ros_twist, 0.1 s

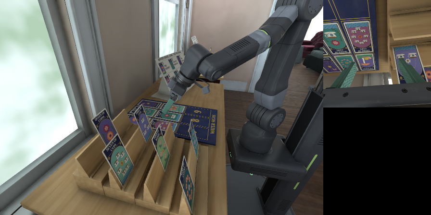R 488 153 161, 46 -2 -89, 5 100 0, 87. Base. Camera 375 724 467, 21 -85 -48, -97 -24 0

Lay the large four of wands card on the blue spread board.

twist: {linear: {x: -0.059, y: 0.231, z: 0.052}, angular: {x: -0.02, y: -0.65, z: 0.07}}
gripper: {position: 0.087}
cmd_vel: {linear: {x: 0.000, y: 0.000}, angular: {z: 0.00}}
